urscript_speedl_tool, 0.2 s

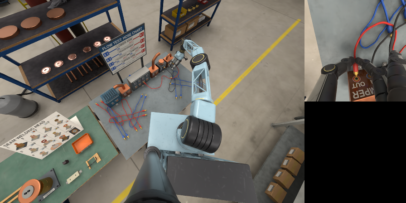R 300 998 908, -15 97 -17, -77 -22 -60, 0, tips 0 -13 177, 30 105 172, 0 9 179, -30 95 176. Base. Head 5 68. Camera 1055, 0 92 38, 100 0 0

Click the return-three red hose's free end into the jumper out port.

speedl(in_tool([-0.032, 0.003, -0.001, 0.01, 0.06, 0.00]), a=5)
rq_move(255)
set_thumb([0.000, 0.000, 0.000])
set_index([0.000, 0.000, 0.000])
set_middle([0.000, 0.000, 0.000])
set_ring([0.000, 0.000, 0.000])
set_base([0.000, 0.000, 0.00])
set_head([0.00, 0.00])
